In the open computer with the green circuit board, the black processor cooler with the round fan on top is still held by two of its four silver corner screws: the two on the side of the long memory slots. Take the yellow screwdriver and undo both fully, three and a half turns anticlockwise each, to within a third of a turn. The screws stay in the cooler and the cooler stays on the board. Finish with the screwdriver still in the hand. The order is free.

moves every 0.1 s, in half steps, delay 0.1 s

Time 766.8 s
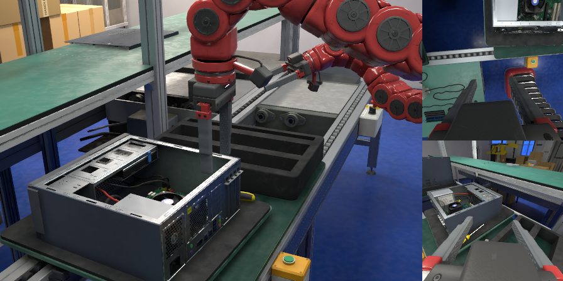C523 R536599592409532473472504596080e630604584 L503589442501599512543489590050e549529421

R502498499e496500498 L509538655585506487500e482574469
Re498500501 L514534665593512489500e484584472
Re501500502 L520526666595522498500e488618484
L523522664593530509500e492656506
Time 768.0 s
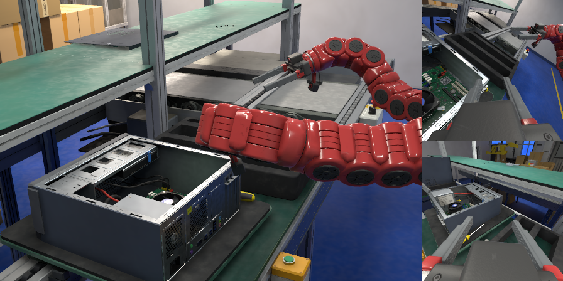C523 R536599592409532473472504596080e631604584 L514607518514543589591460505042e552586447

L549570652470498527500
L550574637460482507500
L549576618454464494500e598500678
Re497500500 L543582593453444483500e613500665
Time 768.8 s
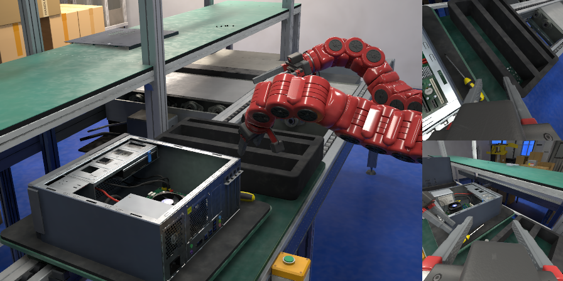C523 R537599592409532473472504596080e630604584 L527634551484577561574468560042e586592499

L510592476466410518500
L502574469469428532500
L502558469474446539500
L501538477480466537500
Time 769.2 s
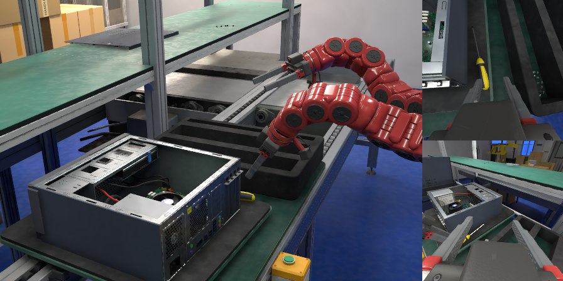C523 R536599592409532473472504596080e630604584 L529649547454583533544489589042e606602507

L501520487486480532500
L501508494494490522500
hold
hold
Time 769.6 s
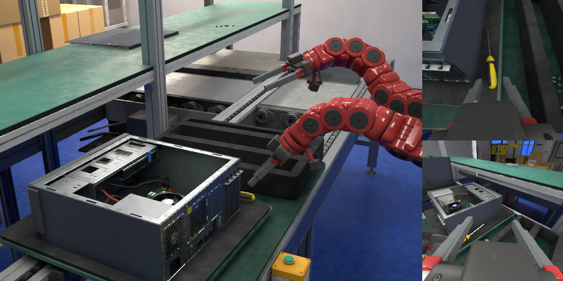C523 R537599592409532473472504596080e630604584 L529652545441577524537500593042e614607507

hold
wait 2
L500496497
L499494496
hold
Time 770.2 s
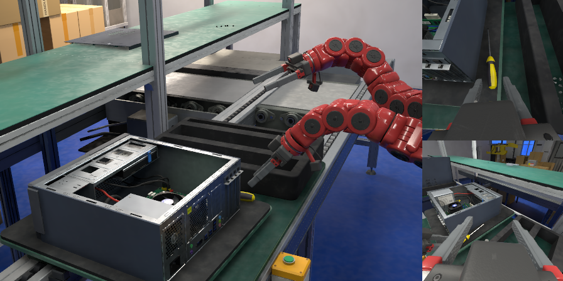C523 R537599592409532473472504596080e630604584 L529652545440576524536500593042e614607507

hold
hold
L499516498
L496536498500498500497
L492552499
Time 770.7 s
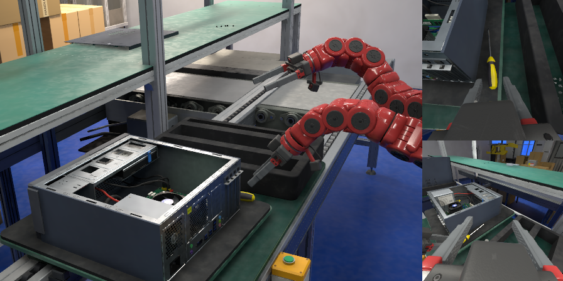C523 R537599592409532473472504596080e630604584 L529653545440576523536500593042e614608506

L489554498500498500497
L487546499
L491538501
L491524501
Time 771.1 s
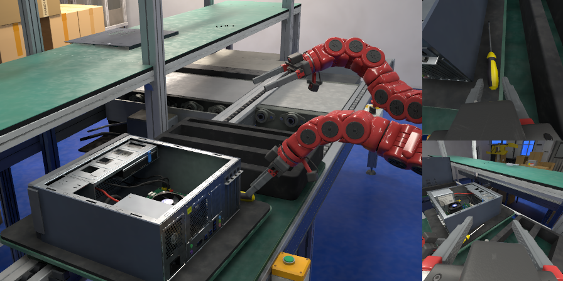C523 R536599592409532473472504596080e630604584 L527661545440577522535500594037e611612505

L494516499
L499510498
hold
hold
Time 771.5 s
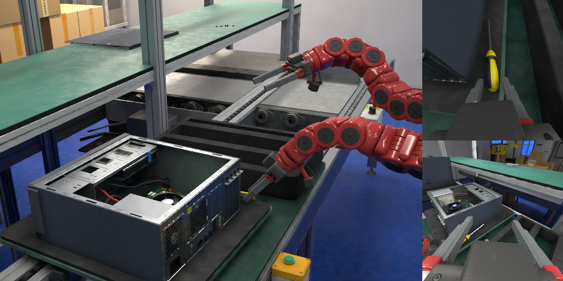C523 R537599592409532473472504596080e630604584 L526664546440576523535500594037e610613504

L500498497
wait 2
L499500498
L497502500
L496504501
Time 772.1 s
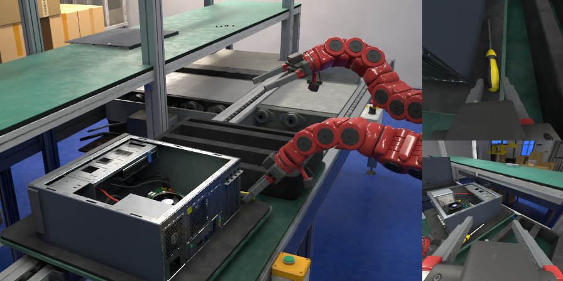C523 R537599592409532473472504596080e630604584 L526664546440576523535500594037e610613504

L494506502
L494506502
L494506502
L493506500
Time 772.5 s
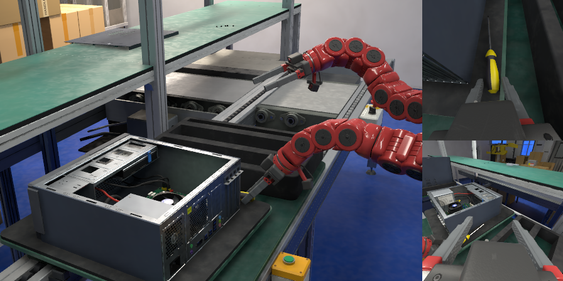C523 R537599592409532473472504596080e630604584 L525666546440577522535500594037e608614504

L493506500
L493508500
L491510501
L494508502
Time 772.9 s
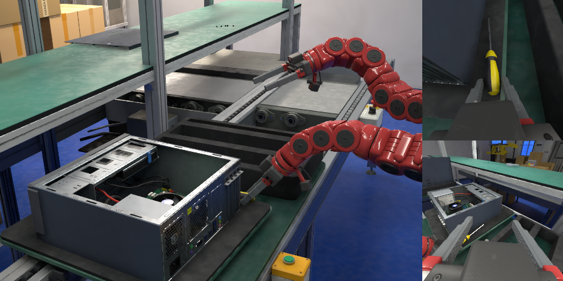C523 R537598592409532473472504596080e630604584 L524667546440576522535500594037e607614504

L499498498
L502498499
hold
hold
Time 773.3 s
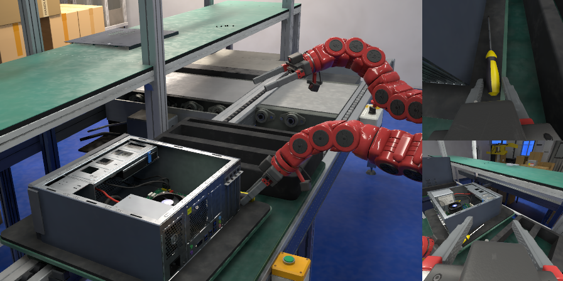C523 R536599592409532473472504596080e630604584 L524667546440577522535501594037e607614504

hold
L499500498
L500500500500502500463
hold
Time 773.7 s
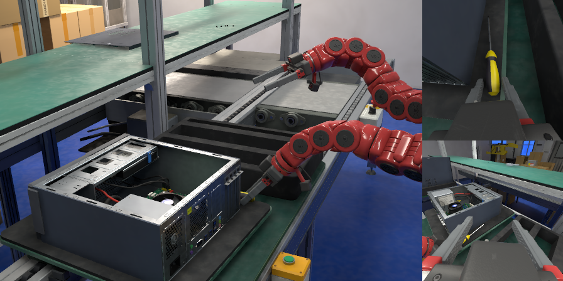C523 R537599592409532473472504596080e630604584 L524667546440576522535500594037e607614504

hold
hold
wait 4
L499492498497504500500
L497480500496510501500
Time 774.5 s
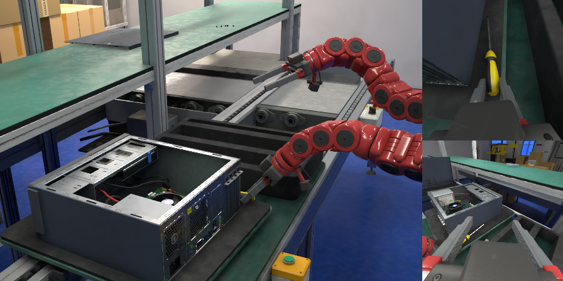C523 R537599592409532473472504596080e630604584 L524666546440576523536500593026e607614504

L494456499486522505500
L493432500478534514500
L491408501466548525500
L488394504456562535500
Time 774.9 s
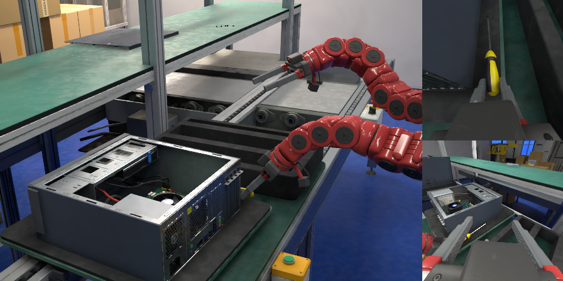C523 R536599592409532473472504596080e630604584 L523660547440576524547509588026e607611505

L482380503445572547500
L481372504437578556500
L478368504428584567500
L478366507418586575500
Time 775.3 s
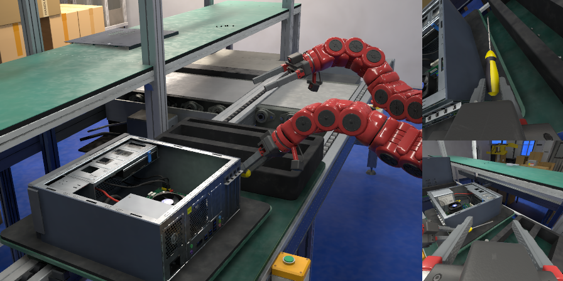C523 R536599592409532473472504596080e630604584 L520642547432568528569545556026e609609505

L478372507410584580500
L479380505404580585500
L479394505399574589500e465526449
L479410505396568591500e458528436
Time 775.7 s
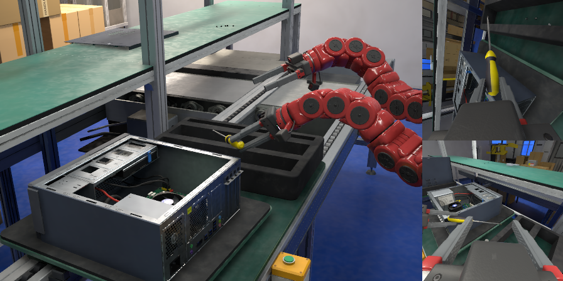C523 R537599592409532473472504596080e630604584 L517622548420551533551586492026e605613499

L482436506394560589500e454528430
L485458503395552587500e451526422
L487482502397544580500e455522424
L488502501401536575500
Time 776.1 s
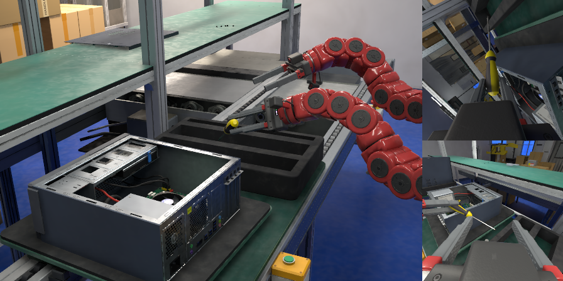C523 R537599592409532473472504596080e630604584 L514612550412530537497575433026e598617487

L490522500410530566500
L496538501420524556500
L499550498432520542500
L500556497444514531500
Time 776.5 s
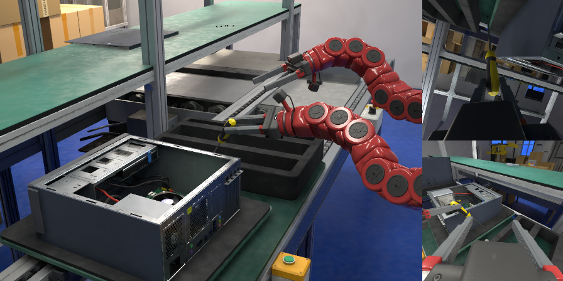C523 R536599592409532473472504596080e630604584 L512616550410517540465527410026e593619478

L500546497460510519500
L500538497474506509500
L500522497482504493500
L502512499484502475500
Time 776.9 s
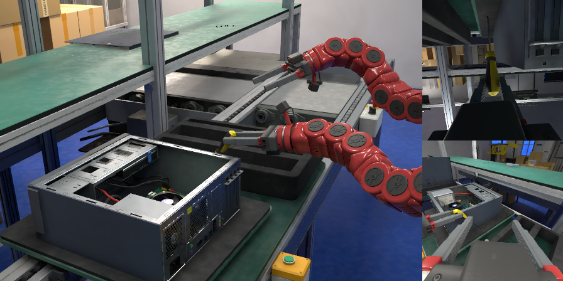C523 R536599592409532473472504596080e630604584 L512624550411516542458501409026e592620476

L502504499479500454500e458440523
L502506496472500438500
L505508496466500426500
L509510499461502420500
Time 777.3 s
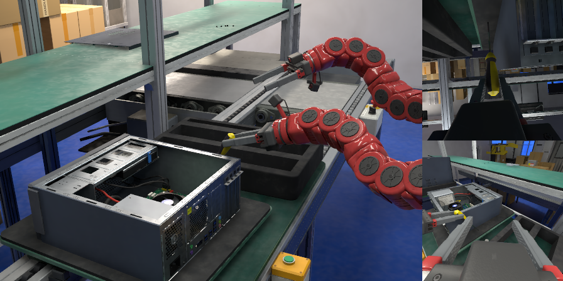C523 R537598592409532473472504596080e630604584 L511625550417541538459501409027e584609481

L509510499459502416500
L510506500460504415500
L510502500464502420500
L512498499466502423500e436372619
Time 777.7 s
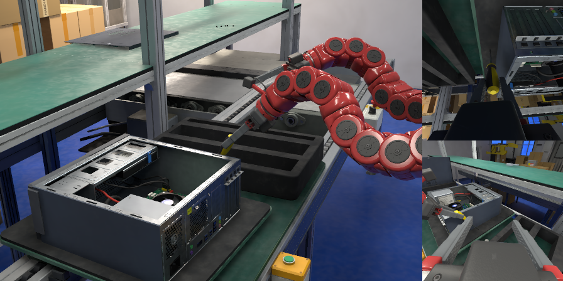C523 R537599592409532473473504596080e630604584 L512627549445580525458499409026e571589496

L514496499470502432500
L515496497473502443500
L512494499479500454500e457380586
L509496496481500464500e464384566
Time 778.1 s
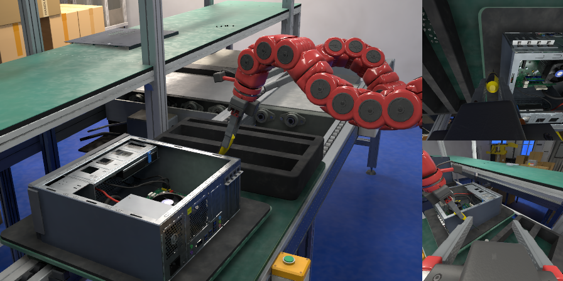C523 R536599592409532473473504596080e630604584 L513627550478597511457501410024e564570513

L508498494485500476500e474404549
L505498494491502487500
hold
hold
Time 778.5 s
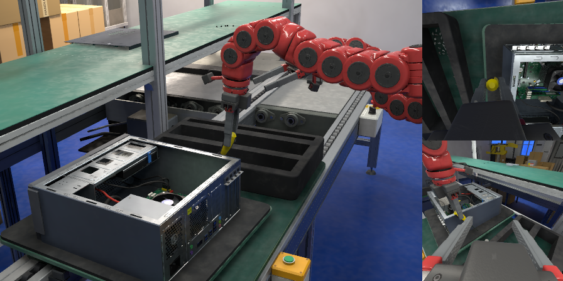C523 R537599592409532473472504596080e631604584 L514626550491600504457500410023e561559519

L499500496
hold
hold
hold
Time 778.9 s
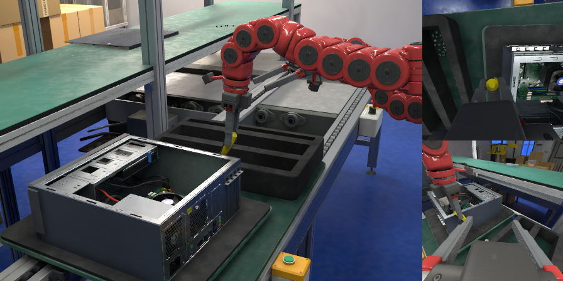C523 R537599592409532473472504596080e630604584 L514626550492600503457500410023e560558519

hold
L496478488508498497500
L492452479514494492500
L486420468525486487500
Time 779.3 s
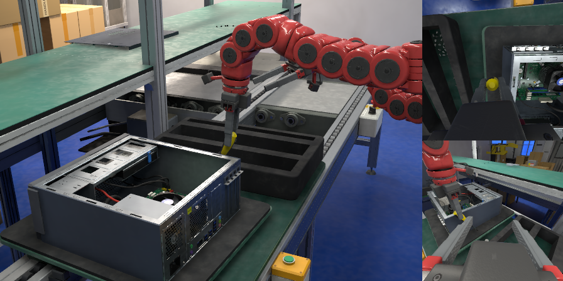C523 R537599592409532473472504596080e630604584 L514625549493600505457501410023e559558517

L484396462533478481500e459436433
L478378457542462472500e451402422
L477366455547450463500e446378413
L475360459548438457500e443374405
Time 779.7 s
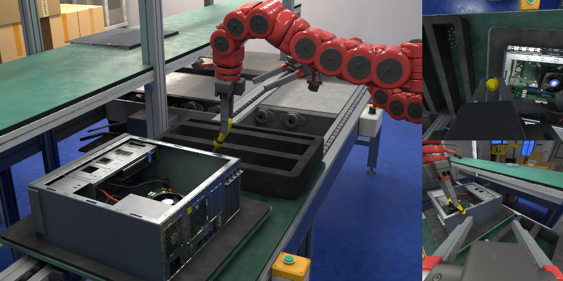C523 R537599592409532473472504596080e630604584 L511610543501598522471521407023e553546505

Re499498498 L475362459546432454500e444398397
L467378448540426453500e448422392
L455400431534422455500e451450389
L439428413527418458500e461474392
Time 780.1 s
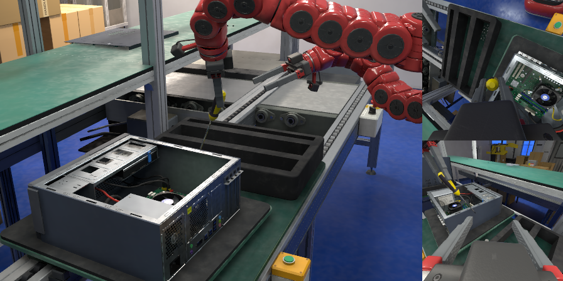C523 R537599592409532473472504596080e630604584 L506589537511587548515546412023e545532489

L430458400517416463500e468490402
L423476398504420472500e473492423
L423488405491430481500e473490446
L433514428480450490500
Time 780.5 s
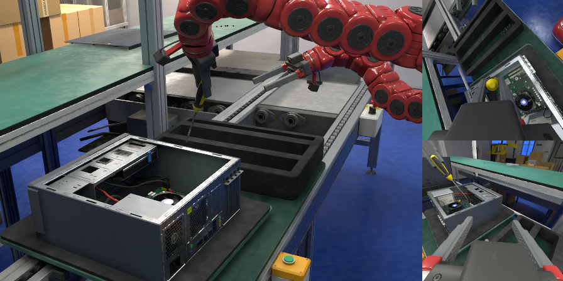C523 R536599592409532473472504596080e630604584 L494582522503581559560546434023e541530475

L450544455473468497500
L472566486474484502500
L488570507476492505500
L499560516481498504500
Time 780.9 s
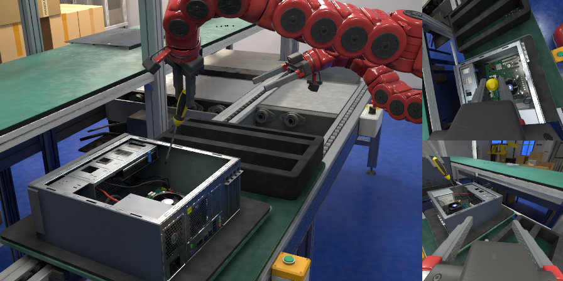C523 R536599592409532473472504596080e630604584 L486588515495588547572536441023e538534477

L505542516
L504522509492500503500
hold
hold
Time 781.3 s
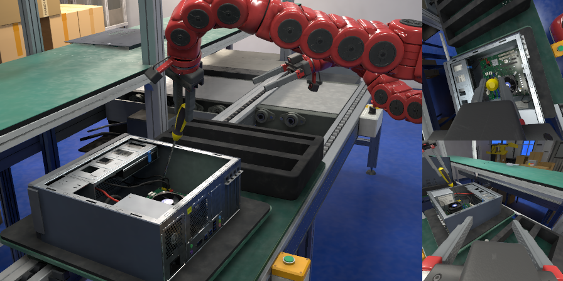C523 R536599592409532473472504596080e630604584 L486596517494591541572532439023e539538481

hold
hold
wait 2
L506498498
hold
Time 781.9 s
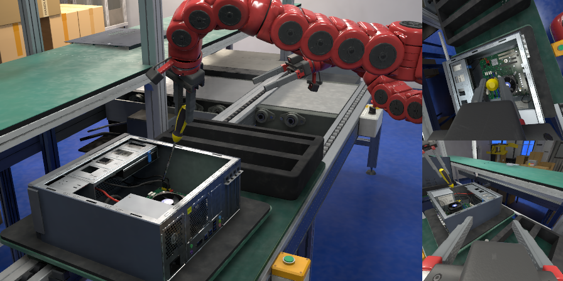C523 R536599592409532473472504596080e630604584 L486596517493591540572532439023e539538481

hold
L504498499
hold
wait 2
Re496500501 L500496497e491508494
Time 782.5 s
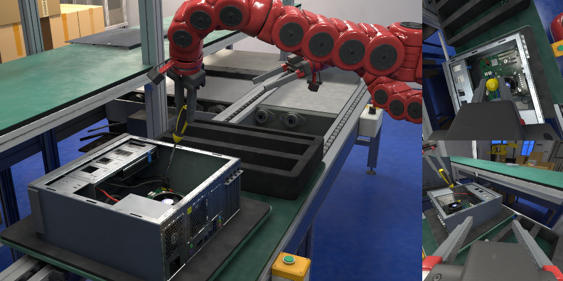C523 R536599592409532473472504596080e630604584 L486596517493591540572532439023e540539481

Re494500499 Le488522487
Re493500498 Le483534480
Le481536477
Le481532474
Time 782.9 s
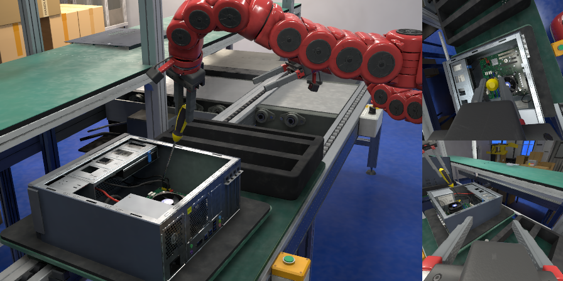C523 R536599592409532473472504596080e630604583 L486596517493591540572532439023e538543479

Le481526474
Le481522477
hold
Le487510485
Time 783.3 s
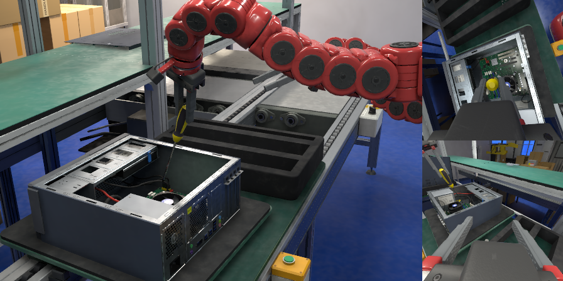C523 R536599592409532473472504596080e630604583 L486596517493591540572532439023e536548475

hold
hold
L503496500
hold
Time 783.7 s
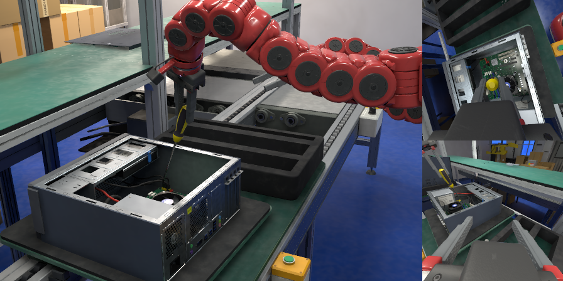C523 R536599592409532473472504596080e630604583 L486596517493591540572532439023e535549474

hold
L500496503506482495500
L495494506510464490500
L485492511517438483500
L477492512518420477500
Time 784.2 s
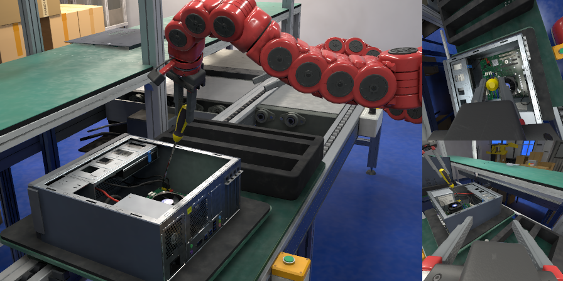C523 R536599592409532473472504596080e630604583 L486596518492590543579532448023e535550473

L472496516517410473500
L467500516515404469500
L463506517512404469500
L462514516508404470500
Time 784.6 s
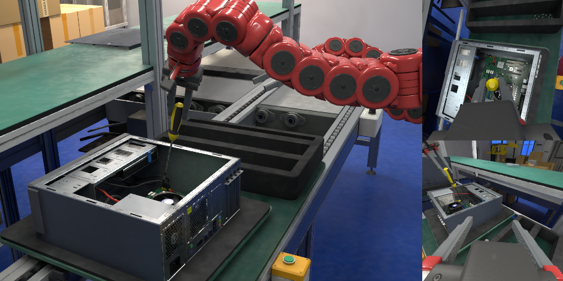C523 R536599592409532473472504596080e630604583 L481596521484588545598521494023e537550476

L462528513503412473500
L467540509499426478500
L477550502498450487500
L490550497
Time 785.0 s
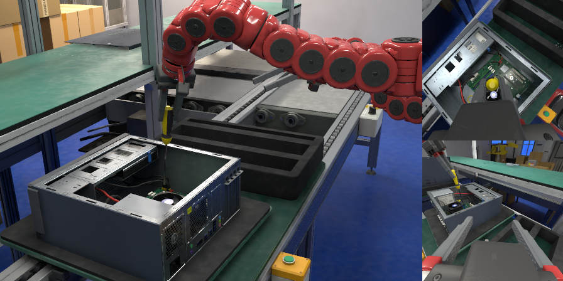C523 R536599592409532473472504596080e630604583 L474601523478590538591505540023e537545484

L498542494
L501534494
L502518496
L502508496
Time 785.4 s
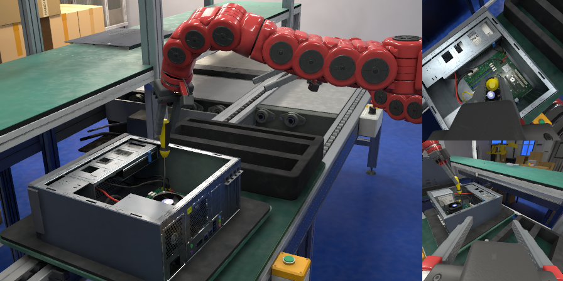C523 R536599592409532473472504596080e630604583 L473608523477591535588504547023e537550485

hold
hold
hold
hold
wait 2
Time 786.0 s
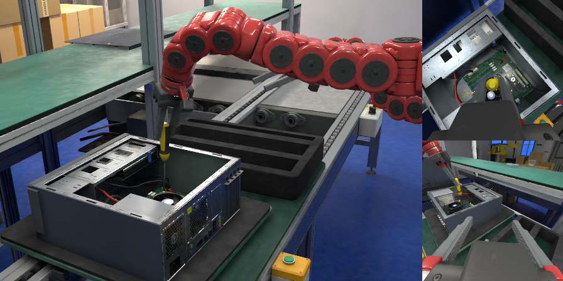C523 R536599592409532473472504596080e630604583 L473609522477591535588505546023e537551484

L500496497
hold
hold
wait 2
L504502499
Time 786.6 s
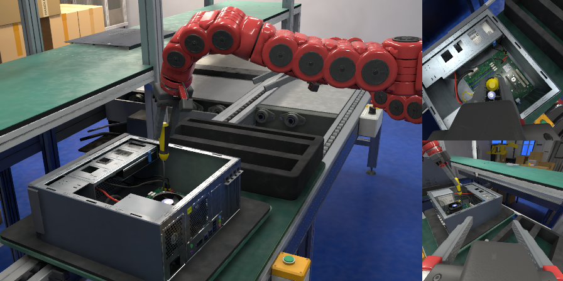C523 R536599592409532473472504596080e630604583 L473608522477591535588505546023e537550484

L504504499
L503506498
L503506498
L503508498
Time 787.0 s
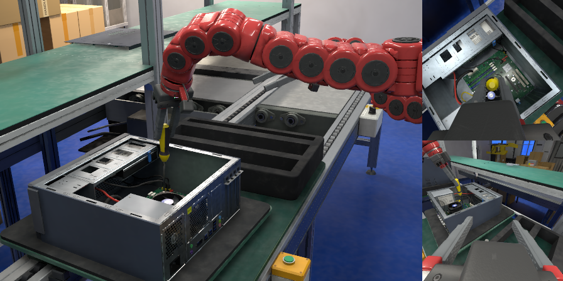C523 R536599592409532473472504596080e630604583 L473610522477591535588505546023e537551484

L502510499
L502512499
L502512499
hold
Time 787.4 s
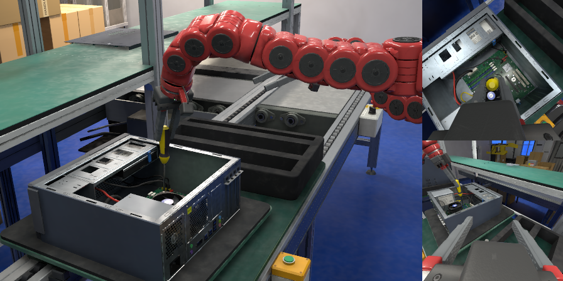C523 R537598592409532473472504596080e630604583 L473611522477591535588505547023e537551484

hold
hold
L500514497502488499500
L499514498502472499500
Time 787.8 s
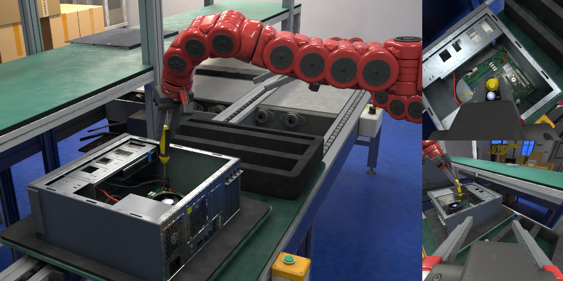C523 R537598592409532473472504596080e630604584 L473610522476590536588505547023e537551484

L497514500502452496500
L493514500501434494500
L492514499501424492500
L493514500501420492500
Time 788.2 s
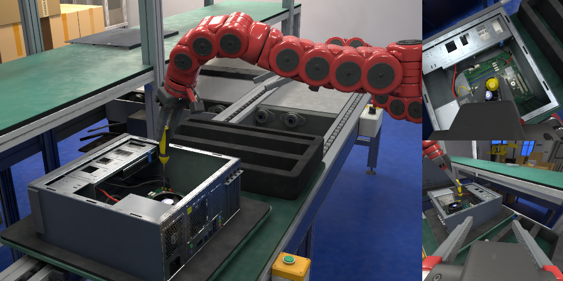C523 R537598592409532473472504596080e630604584 L472611522468591528570503571023e541553490

L496514498501420494500
L499514498502420496500
L502514496503420498500
L505514494504418499500
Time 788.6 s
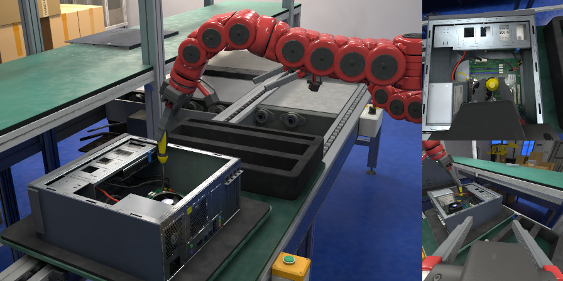C523 R537599592409532473472504596080e630604583 L471611523460591514534501594023e546551499

L507514492506418498500
L510514493507420500500
L508514494506432498500
L507512492506444498500
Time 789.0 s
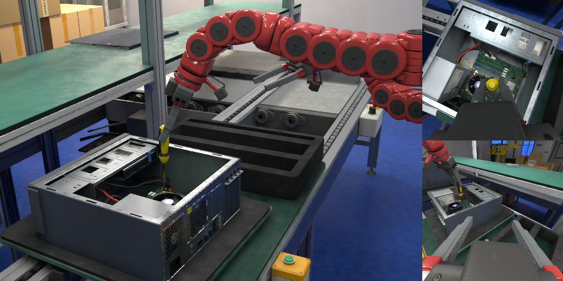C523 R537598592409532473472504596080e630604583 L472611522456590499492498600023e549550506

L504506495503466498500
L502500493503482498500
L504494495502492499500
L504488495501496502500
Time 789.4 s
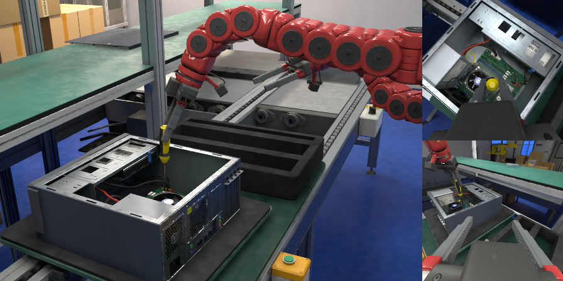C523 R536599592409532473472504596080e630604584 L473611522458590493477497597023e548548508

hold
hold
hold
hold
